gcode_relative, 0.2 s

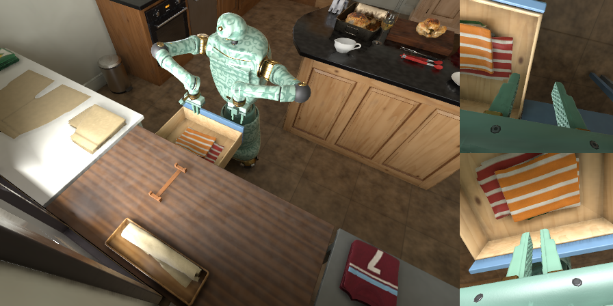R 474 -35 909, -2 1 -100, 4 -100 -1, 13. L 418 214 940, 1 0 -100, -3 100 0, 45. Base. Camera 1234 667 1920, -50 -30 -81, -54 84 2

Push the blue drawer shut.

T1 G91 G1 X-36.7 Y-1.5 Z-10.4 A0.0 B1.4 C0.0 S12.7
T2 G91 G1 X-0.8 Y10.5 Z-1.2
